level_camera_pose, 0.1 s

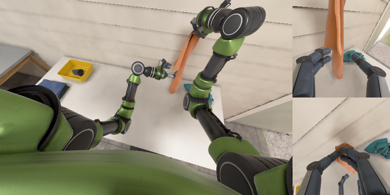R 255 266 523, 16 66 74, 77 38 -51, 0, tips 0 -13 145, 12 3 146, -12 4 145. L 169 472 464, 78 32 53, 56 0 -83, 50, tips 0 34 146, 12 -33 147, -12 -33 147. Base. Camera 1645, 0 88 48, 100 0 0
R564566381516566574577538449000t500500500i500500500m500500500 L542618366578532553556500417050t500500500i500500500m500500500 B500500500

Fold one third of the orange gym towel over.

Rt500517492i500486493m500490496 L547619369578531553556500417050
